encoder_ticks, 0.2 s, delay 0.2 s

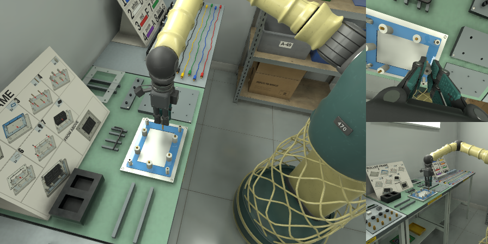R joints 116 53 59 112 101 76 -94, 690 -270 941, 0 0 -100, -54 -84 0, 14. Torso joints 606. Base. Camera 843 234 1568, -26 -57 -77, -94 34 6
3365,2656,2724,3319,3197,2912,975,14,606,0,0,2048

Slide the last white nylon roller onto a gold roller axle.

3358,2656,2720,3320,3189,2903,977,9,606,0,0,2048
